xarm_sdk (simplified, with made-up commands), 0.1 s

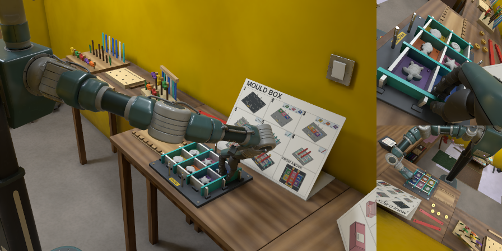R 395 -543 46, -10 3 -99, 31 95 0, 1, tips 16 39 125, 24 54 126, 7 55 124, -10 43 56, -22 42 51. Base. Camera -521 -1031 833, 71 50 -50, 59 -81 2
arm.set_servo_cartesian([394.9, -542.9, 45.8, -179.8, -5.7, 162.2])
arm.set_gripper_position(9)
arm.move_thumb(15.5, 38.6, 124.8)
arm.move_index(24.3, 54.1, 125.9)
arm.move_middle(6.7, 55.1, 124.2)
arm.move_ring(-10.0, 43.0, 55.5)
arm.move_little(-22.0, 42.2, 51.1)
base.move(0.0, 0.0, 0.0)

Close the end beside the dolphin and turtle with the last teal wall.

arm.set_servo_cartesian([394.6, -542.8, 45.7, -179.7, -5.8, 162.3])
arm.set_gripper_position(5)
arm.move_thumb(15.5, 38.5, 124.8)
arm.move_middle(6.7, 55.2, 124.2)
arm.move_ring(-10.2, 43.3, 55.4)
arm.move_little(-21.3, 41.5, 51.8)
